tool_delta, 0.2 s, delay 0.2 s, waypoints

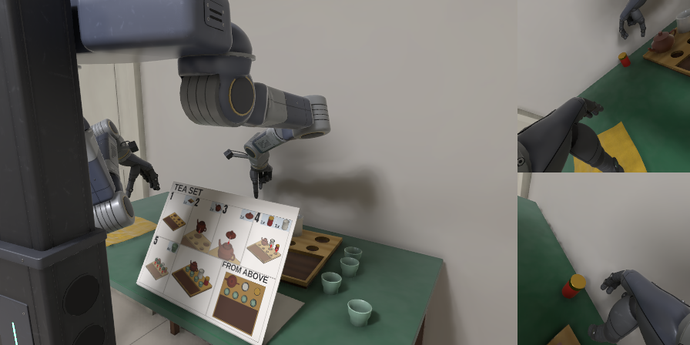R -4 343 1210, 2 99 14, 9 -15 99, 66, tips 15 6 124, 23 87 125, 6 87 125, -10 40 66, -21 39 60. L -393 314 1098, 0 100 0, -55 0 -84, 96, tips 15 12 123, 21 -106 124, 4 -106 125, -13 -107 122, -28 -104 102. Base. Camera 470, 0 22 98, 100 0 0

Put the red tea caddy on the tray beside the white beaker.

R555554520493500501499t500500500i500501500m500500500r500500499l500500500 L500500500500500500500 B500500500
